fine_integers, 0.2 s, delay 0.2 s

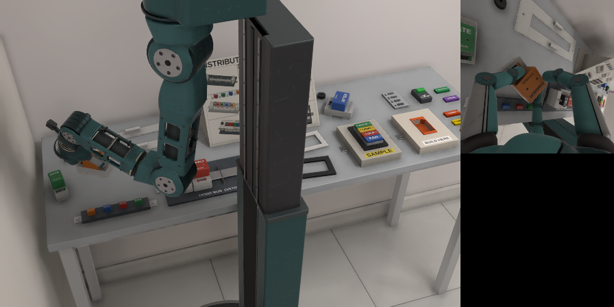R 292 -332 152, -37 -56 -74, -93 17 33, 41, tips 0 -33 152, 17 10 149, -29 17 152. Base. Camera 270 960 1159, -22 -74 -64, -95 30 -2
29209,-33210,15184,16521,-17686,2105,4085,0,-3331,15200,1671,964,14864,-2908,1679,15183,0,0,0

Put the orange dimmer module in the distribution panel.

29173,-33166,15252,16492,-17706,2100,2582,0,-2408,14940,1664,1002,14799,-1808,1087,14814,-4466,2,-22
